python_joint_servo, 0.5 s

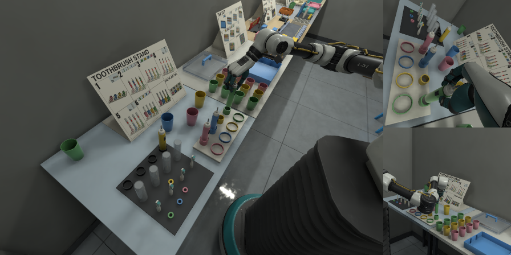R joints 6 71 117 83 -65 -14, 440 -369 168, 1 2 -100, 78 62 2, 20, tips 15 29 124, 23 64 125, 5 64 124, -10 43 56, -22 42 51. Torso joints 341. Base. Camera 516 319 643, 9 -65 -76, -97 -22 8
arm.servo_j([0.097, 1.237, 2.037, 1.451, -1.126, -0.239])
arm.gripper.move(0.020)
arm.move_thumb(0.015, 0.029, 0.124)
arm.move_index(0.023, 0.064, 0.125)
arm.move_middle(0.005, 0.064, 0.124)
arm.move_ring(-0.010, 0.043, 0.056)
arm.move_little(-0.022, 0.042, 0.051)
torso.move(0.341)
base.move(0.000, 0.000, 0.000)

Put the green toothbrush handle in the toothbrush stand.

arm.servo_j([0.057, 1.261, 2.027, 1.472, -1.079, -0.268])
arm.gripper.move(0.005)
arm.move_thumb(0.016, 0.046, 0.120)
arm.move_index(0.022, 0.056, 0.123)
arm.move_middle(0.005, 0.055, 0.121)
arm.move_little(-0.021, 0.041, 0.052)
